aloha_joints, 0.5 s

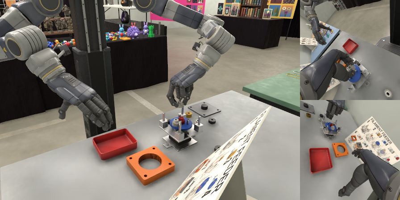R joints 77 57 -87 110 69 -68 -16, 439 -220 167, 0 0 -100, 73 68 0, 96, tips 15 -23 117, 21 117 117, 4 117 119, -13 118 115, -28 113 96. L joints 42 69 -88 80 104 -76 -75, 455 107 142, 1 0 -100, 31 95 0, 16, tips 15 -32 124, 24 -63 125, 7 -64 125, -10 -40 57, -21 -40 52. Torso joints 641. Base. Camera 955 -346 472, -75 49 -44, 55 84 0
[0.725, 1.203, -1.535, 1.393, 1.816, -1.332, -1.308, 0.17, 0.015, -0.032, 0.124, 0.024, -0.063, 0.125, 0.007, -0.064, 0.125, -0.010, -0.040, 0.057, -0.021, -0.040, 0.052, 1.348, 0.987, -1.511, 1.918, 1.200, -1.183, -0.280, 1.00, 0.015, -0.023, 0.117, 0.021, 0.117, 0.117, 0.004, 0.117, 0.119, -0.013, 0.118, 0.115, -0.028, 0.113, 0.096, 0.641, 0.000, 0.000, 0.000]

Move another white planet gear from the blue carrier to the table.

[1.038, 1.151, -1.659, 1.766, 1.628, -1.124, -0.883, 0.01, 0.016, -0.043, 0.121, 0.023, -0.057, 0.124, 0.006, -0.058, 0.123, -0.011, -0.043, 0.056, -0.022, -0.042, 0.051, 1.346, 0.988, -1.509, 1.917, 1.201, -1.183, -0.279, 1.00, 0.015, -0.024, 0.117, 0.021, 0.118, 0.117, 0.004, 0.118, 0.119, -0.013, 0.119, 0.115, -0.028, 0.114, 0.095, 0.641, 0.000, 0.000, 0.000]
